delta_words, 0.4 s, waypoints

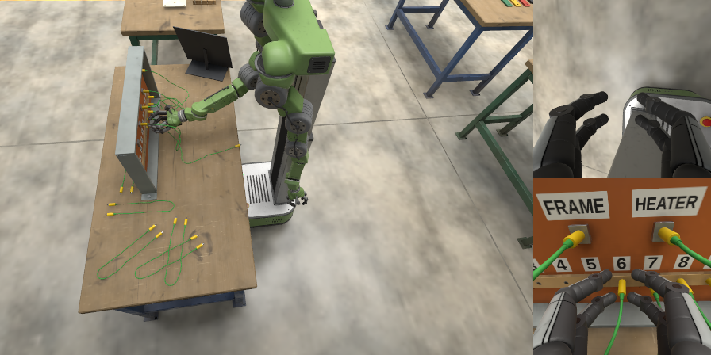R -482 1169 945, -95 28 -16, -16 1 99, 26, tips 18 -21 147, 18 21 146, -18 15 145, -18 -17 146. L 314 1541 717, 29 96 -7, -95 27 -14, 40, tips 18 28 147, 18 -28 147, -18 -28 147, -18 28 147. Base. Camera 2112, 7 87 49, 100 -8 0

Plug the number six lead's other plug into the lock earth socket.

R right 56 up 14 away 9 open 8t500496500i500504500m500510502r500492501 L right 0 open 1t500500500i500500500m500500500r500500500 B500500500
